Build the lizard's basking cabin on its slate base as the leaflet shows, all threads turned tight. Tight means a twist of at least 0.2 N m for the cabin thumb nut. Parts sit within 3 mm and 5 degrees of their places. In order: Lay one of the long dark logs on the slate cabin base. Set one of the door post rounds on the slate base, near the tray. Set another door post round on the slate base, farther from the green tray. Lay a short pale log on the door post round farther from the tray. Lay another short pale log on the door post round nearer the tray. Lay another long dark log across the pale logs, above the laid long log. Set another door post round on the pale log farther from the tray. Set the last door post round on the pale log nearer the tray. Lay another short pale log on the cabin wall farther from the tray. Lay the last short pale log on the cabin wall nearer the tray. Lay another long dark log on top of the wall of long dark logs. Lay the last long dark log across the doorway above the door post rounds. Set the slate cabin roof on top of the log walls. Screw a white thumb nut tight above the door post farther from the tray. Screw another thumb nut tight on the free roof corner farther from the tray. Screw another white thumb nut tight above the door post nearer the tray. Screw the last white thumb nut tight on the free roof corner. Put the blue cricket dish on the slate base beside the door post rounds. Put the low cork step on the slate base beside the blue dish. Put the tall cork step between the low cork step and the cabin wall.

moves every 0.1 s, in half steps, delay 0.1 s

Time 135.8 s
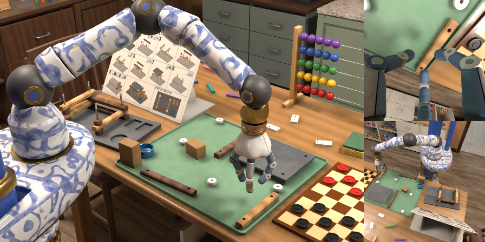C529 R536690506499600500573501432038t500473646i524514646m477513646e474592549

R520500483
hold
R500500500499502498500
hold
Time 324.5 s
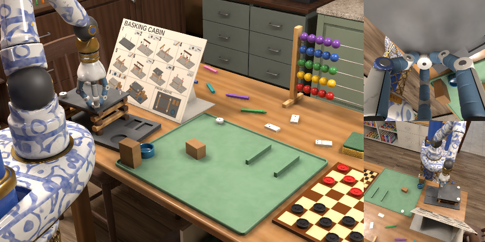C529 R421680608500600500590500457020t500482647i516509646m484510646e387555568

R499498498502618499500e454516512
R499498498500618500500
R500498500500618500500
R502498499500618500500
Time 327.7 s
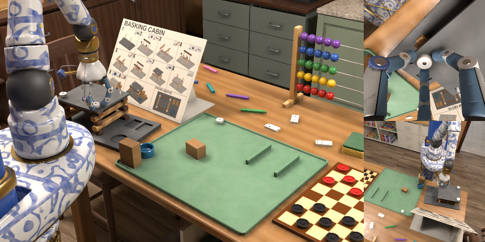C529 R421680608500600500520500598030t500477646i520511646m480512646e402552563

R500500500500440500500t500505500i496498500m503498500
R500500500500468500500
R500498500500488500500t500505500i496498500m503498500
R500498500500496500500t500500501i496498500m504498500
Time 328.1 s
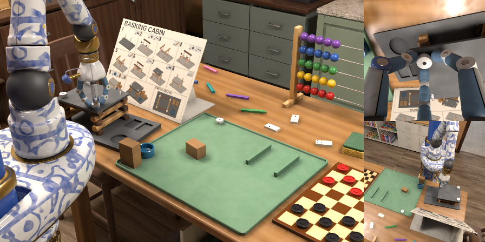C529 R421680608500600500473500596025t500480647i518510646m482511646e405551562

Rt500499500i501500500m504498500
R500500500t500502499i499499499m501499500
Rt500507497i494497497m504497497
R500500500500514500500t500511496i487493494m511494494
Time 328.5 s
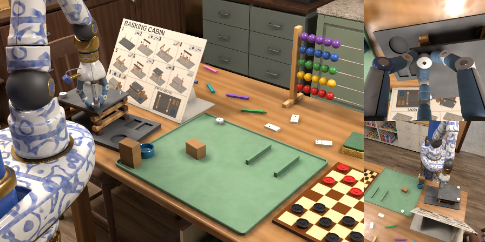C529 R421680608500600500471500596022t500481647i517510646m484509647e405551562

R500500500500538500500t500516493i480489489m519489489
R500500500500566500500t500519491i477487486m522487486
R500498500500590500500t500518490
R500498500500598500500t500519490i476487485m522486485e473502507
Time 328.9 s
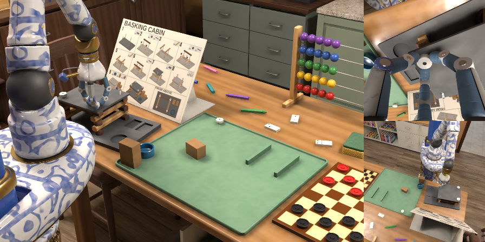C529 R421680608500600500505500600019t500483646i516509646m485510646e404551563

R500498500500594500500t500522488i473486482m525484482
R500498500500582500500t500524486i469485478m527482479
R500498500500570500500t500525485i468484477m528481478
R500498500500550500500i468485477
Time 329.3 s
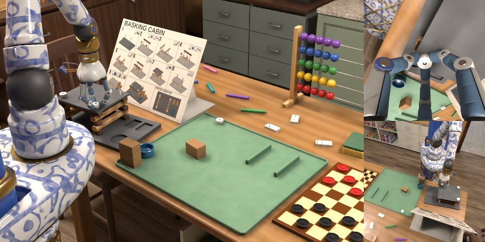C529 R421680608500600500564500577019t500483646i516508646m486510645e399552564

R498498501502524499500m527480478
hold
R500498500500500500500
Ri467486476m526479478
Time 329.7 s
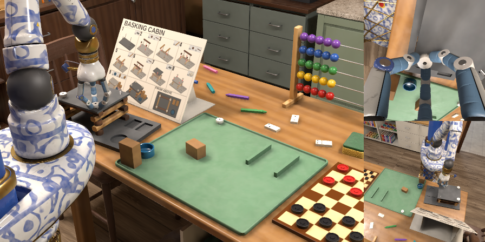C529 R421680607500600500576499565019t500483646i517507646m487511645e397552565

hold
R498498501500524500500
R498498501500566500500i466487476
R501498502500596500500
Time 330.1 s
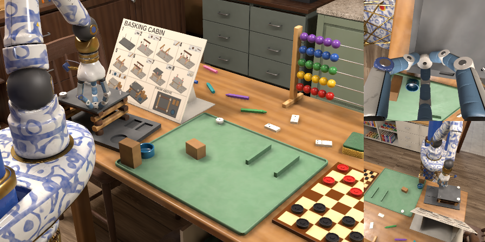C529 R421680608500600500583500556019t500483646i516508646m486510645e397552565

R501498502500608500500
R501498502500586500500
R501498502502544499500m525478478
R501498502502514499500i465489477m524476479
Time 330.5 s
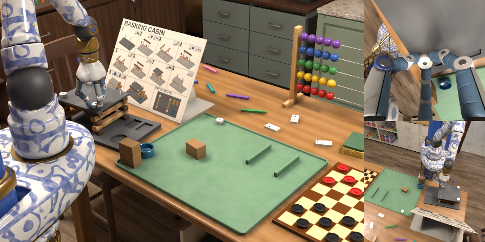C529 R421680607500600500600500495019t500483646i517507646m487512645e393554566

hold
hold
R501498502500524500500i464491476e485504504
R501498502500544500500
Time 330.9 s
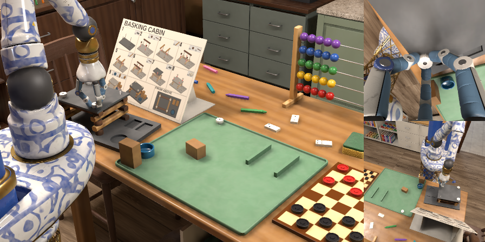C529 R421680607500600500599500487019t500483646i517507646m487511645e391554567

R501498502500534500500m523475478
hold
R501498502500504500500
Rt501525485i463492476m523474478
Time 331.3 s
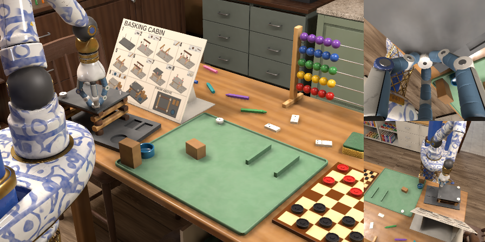C529 R421680607500600500596500472019t500483646i517507646m487511645e390554567

hold
hold
hold
Rt501525485i463492476m523473478
hold
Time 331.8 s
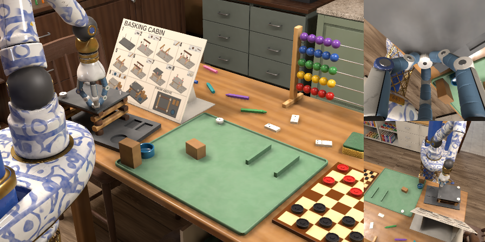C529 R421680608500600500596500472019t500483646i517507646m487511645e389554567

Rt501520489i469492481m521478483
Rt500508496i488497495m508491495
Rt500499500i501500500m500501500
Rt500499500m499501500
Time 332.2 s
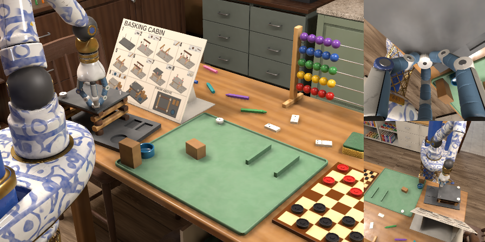C529 R421680608500600500596500472019t500483646i517508646m487511646e389554567

Rt500499500i501501500m499500500
Rt500499500i501502500m499500500
Rt500495500i504504500m496501500
Rt500493500m493501500
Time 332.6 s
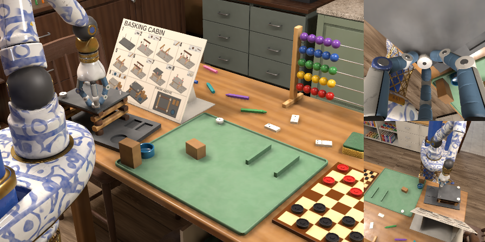C529 R421680608500600500596500472027t500479647i520509646m484513646e389554567

Rt500495500i503503500m494500500
hold
hold
Ri500501500
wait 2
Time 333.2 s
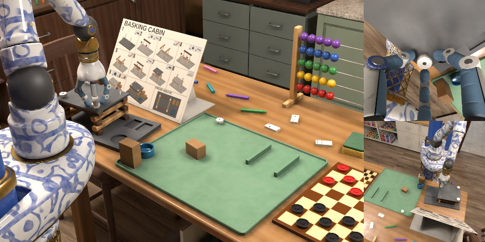C529 R421680608500600500596500472036t500474647i522513646m478513646e389554567

Rt500505500i496498500m504497500
hold
Rt500505500i496498500
Rt500505500i496498500m504497500
Rt500505500i496498500m504498500
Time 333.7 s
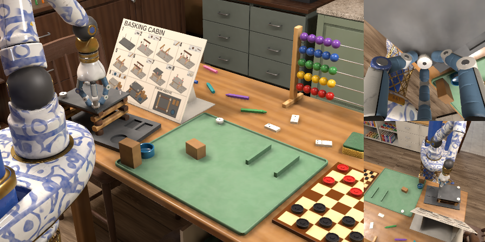C529 R421680608500600500596500472026t500480647i518511646m482511646e389554567

Rt500501500i496498500m504498500
Rt500505497i495497497m506497497
Rt500515492i482490489m518489489
Rt500524487i472484480m528484480
Rt500526485i470483477m530482476
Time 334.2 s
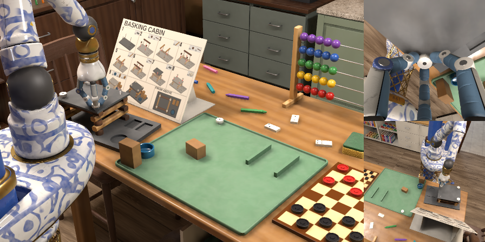C529 R421680608500600500596500472020t500482646i516509646m484509646e389554567

Ri470484478m530482477
Rt500524486
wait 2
R501498502500524500500
R501498502500546500500
R502498499500558500500
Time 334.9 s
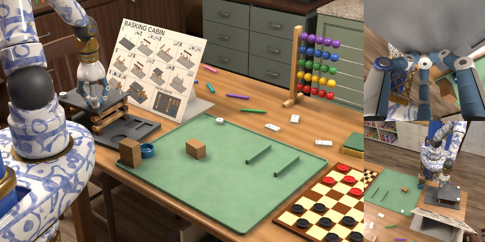C529 R421680608500600500592500461019t500483646i516507645m485509646e389555567

R502498499500554500500i468487478
R501498502500534500500i467490478m527480478
R503498500499514498500i465492478m525478479
Rm524476479
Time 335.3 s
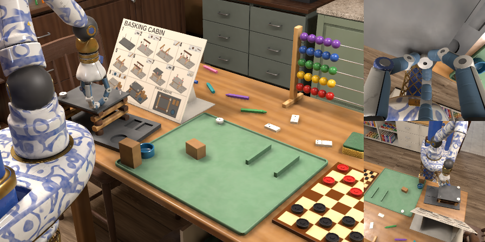C529 R421680608500600500576500435019t500484646i518505645m488512645e386556568

hold
R503498500502506499500
R501498502500536500500i465492478m523475479
R501498502500562500500
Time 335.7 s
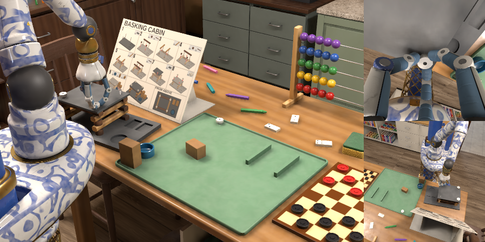C529 R421680608500600500573500432019t500484646i518505645m488512645e385556568

R503498500500548500500i464494478m522473479
Rt501523486i464496478m520470478
R499498498500506500500t501524486i466499479m521469477
R498498497500502500500t501524486i466500480m520468477
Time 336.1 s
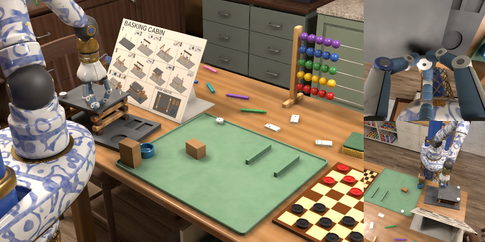C529 R422680608500600500553500415018t500484645i516502645m489515645e383557569

hold
Rt501524486i466501480m520466476
Rt501524486i466502480m519465476
hold
Rt501524486i465504481m519464476
Rt501520489i471504485m521471478
Rt500508496i489499495m509488494
Rt500499500i501500500m500500501
Rt500499500m499500500
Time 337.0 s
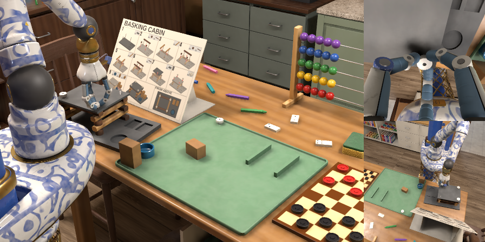C529 R421680608500600500553500415020t500483646i517502645m489515646e383557569

R499498498t500499500i500502500m497500500
Rt500499500i500502500m497500500
Rt500495500i503505500m494501500
Rt500493500i504507500m493499500
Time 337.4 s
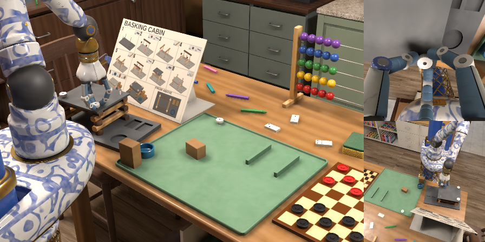C529 R421680608500600500552500415025t500480646i520503645m486516646e383557569

Rt500495500i503510500m493498500
Ri501507501
Rm497498500
Ri500501501m499499501
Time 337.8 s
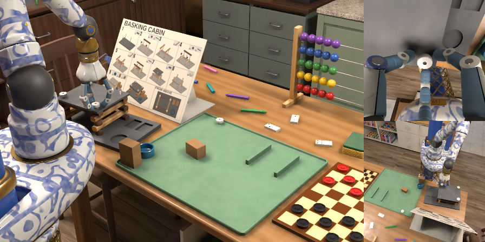C529 R421680608500600500552500415036t500475646i523513646m478514647e383557569

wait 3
Rt500504501i496498500m504497500
Rm505497500
Rt500505500i496498500m505497500
Rt500506500i496497500m505497500
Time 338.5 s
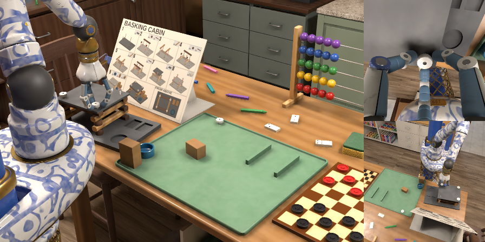C529 R421680608500600500552500415028t500478647i520511647m481511647e383557569

Rt500506500i496497500m505497500
Rt500505500i496497500m503498500
Rt500505497i494497497m507496496
Rt500515492i482490489m519489488
Rt500524486i472484480m529483478
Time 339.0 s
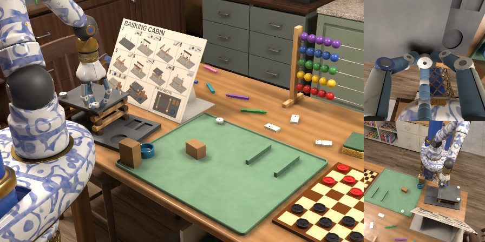C529 R421680608500600500552500415022t500482647i517510647m484510648e383557569

Rt500526484i469482476m532481475
hold
Ri470482478
Rt500525485
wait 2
R502498499500524500500
R502498499500546500500
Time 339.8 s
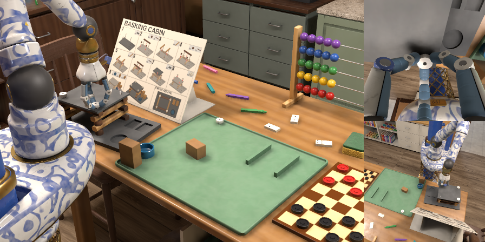C529 R421680608500600500551500414019t500483646i515509646m485509646e382557569

R500498500500556500500
R503498500500554500500
R503498500500536500500i467487477m527478477
Ri465490477m524476478
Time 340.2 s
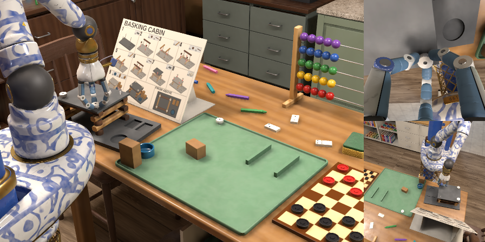C529 R421680608500600500519500402019t500483646i519505646m490512646e379559570

hold
Ri464492477m522474478
R504498499499506498500
R504498499500524500500i463493477m522473478
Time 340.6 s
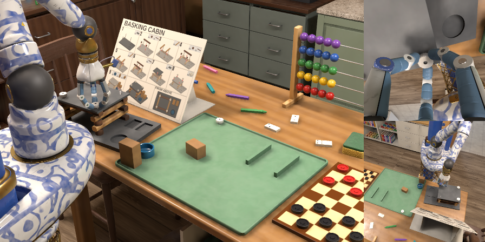C529 R421680608500600500513500401019t500483646i519504646m490512646e379559570

R504498499500542500500e479512505
R506498501500534500500t501525485i462494476m521472478
hold
Rt501525485i461495476m520469477
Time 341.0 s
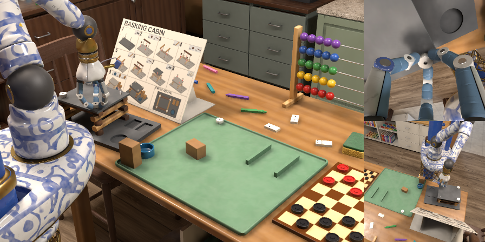C529 R421680608500600500493500400019t500484646i517504645m489514646e376561571

Rt501525485i464496478m522468476
hold
Rt501525485i464498478m522467475
hold
Rt501525485i464499478m521466475
Rt501525485m521465475
Rt501520488i469499483m519470480
Rt500508496i488500495m509491494
Rt500499500i501500500m500501500
Rt500499500i501501500m499500500
R499498498t500498500i501501500m498500500
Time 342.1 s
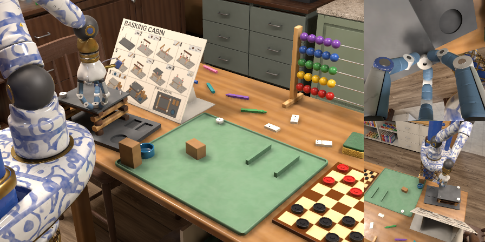C529 R421680608500600500493500400022t500482646i519504646m488516646e376561571

Rt500498500i500502500m498500500
Rt500495500i503504500m494501500
R500500500500502500500t500494500i504507500m492500500
Ri504508500m493499500
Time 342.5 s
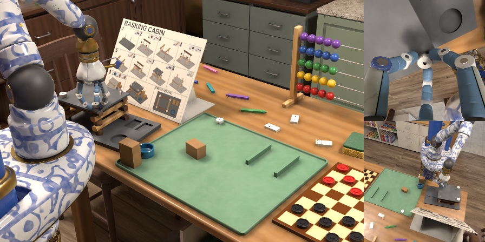C529 R421680608500600500493500400029t500478646i521507646m484516646e376561571

Ri501505501m496498500
Rm498498500
hold
hold
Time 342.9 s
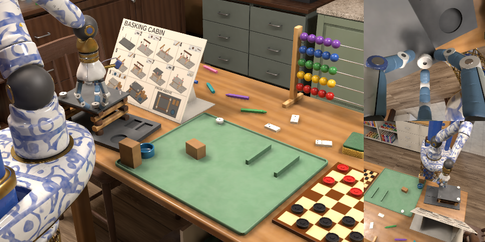C529 R421680608500600500492500400036t500474646i523513647m478514647e376561571

R502482499i498499500m501499500
R504468499t500504499i494497498m506496498
R527460503500498500500t500502500i498499500m501499500
R553464508500496500500t500503499i495497498m504497498
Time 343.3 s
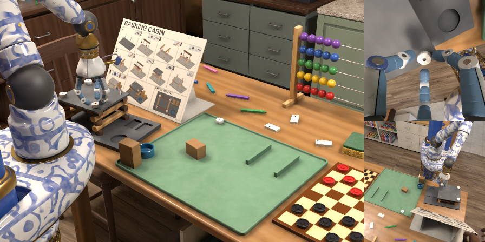C529 R422676608500600500492500400030t500476646i520511646m481511646e376559569

R581478512500494500500t500499501i501501501m498501501
R600492513499492498500
R605502514499492498500
R605506514500490500500
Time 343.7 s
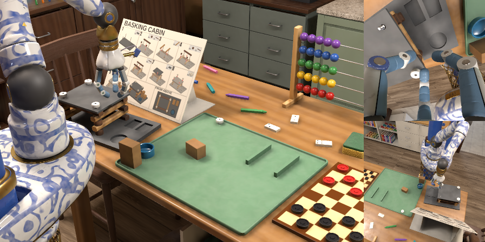C529 R440672610500600500497500400031t500476647i520512647m480512646e384560574

R607506513502490499500
R608508515502490499500
R608508515502488499500
R606508516502488499500
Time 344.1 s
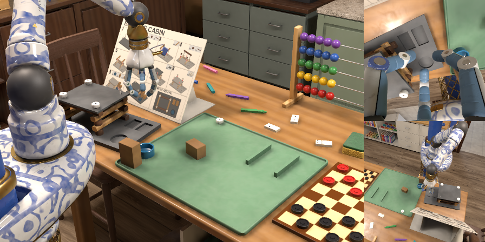C529 R462674614500600499505499400032t500476647i520512647m479512647e398566584

R608508515502488499500
R606508516502488499500
R605508514502488499500
R605508514503490498500e579552516
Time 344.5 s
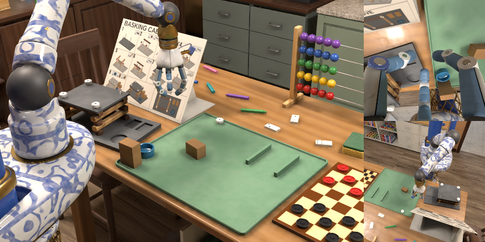C529 R485676617499600499513499401032t500476647i520512647m479512647e415575590

R608510515503490498500
R606514516502490499500
R601524515502490499500
R592538514502490499500
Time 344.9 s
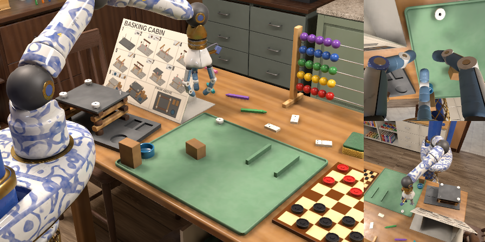C529 R510679620499600499522499402032t500476647i520512647m479512647e438591592

R573552511503492498500
R552560509503494498500
R528554507503496498500
R511542504502496499500
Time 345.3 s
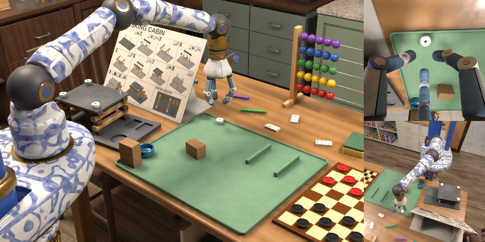C529 R521690622499600500526500404032t500476647i520512647m479512647e450605590

R502524503
hold
hold
R500498500
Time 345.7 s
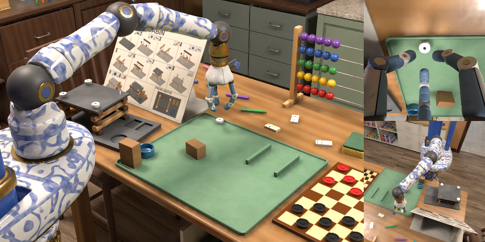C529 R522694622499600500527500404032t500476647i520512647m479512647e451607590

hold
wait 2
R500520500
R500542500
R500554500
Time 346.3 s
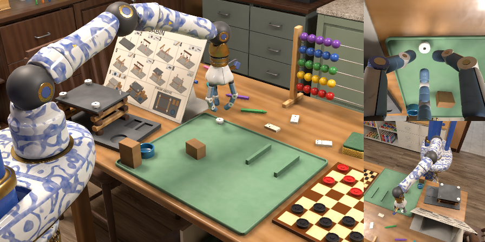C529 R522695622500600500527500404032t500476647i520512647m479512647e451607590

R500552500
R500542500
R500528500
R500514500
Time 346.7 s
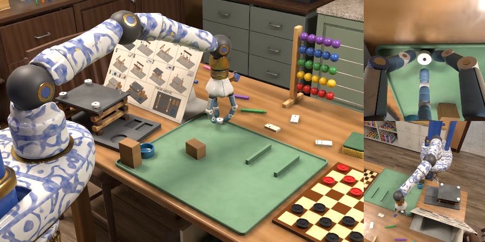C529 R522705622499600500527500404032t500476647i520512647m479512647e453614591

hold
Ri501500500
Rt500501501i498498500m502499500
Rt500504501i496497500m504497500
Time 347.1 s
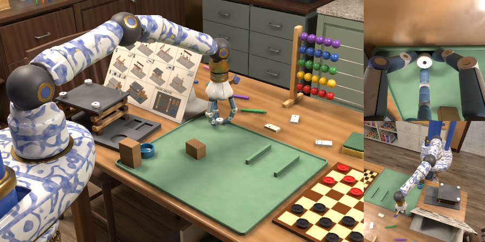C529 R521707622500600500528500404030t500478646i520512647m479512647e453614591

Ri496497500
Ri498499500m504497500
Rt500499500i500500499m505498500
Rm505498500
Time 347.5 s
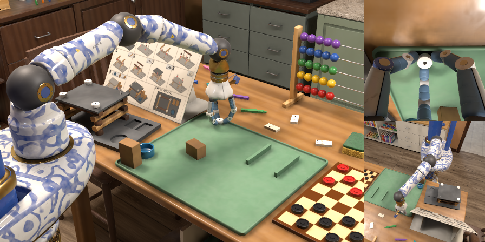C529 R522707622500600500528500404024t500481647i518511647m483509647e453614591

Rt500504498i495497498m503498498
Rt500508497i490494496m506496496
Rt500510496i488493495m508495495
Rt500508497i491494496m507496496
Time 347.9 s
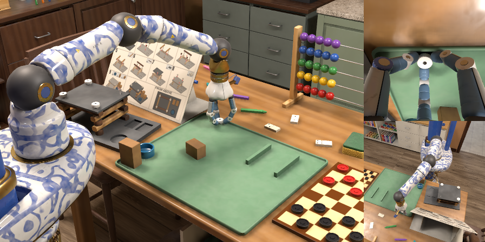C529 R522707622500600500527500404021t500481647i517511646m485508646e453614591

hold
hold
R500484500
R500468500
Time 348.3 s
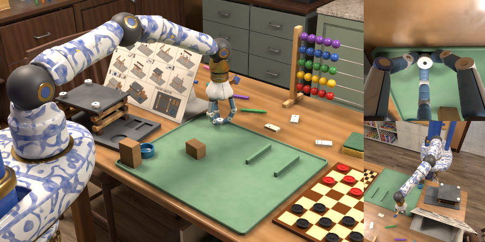C529 R522707622500600500527500404021t500482646i517511646m485508646e453614591

R500448500
R500432500e483464500
R497414500
R491402502500498500500
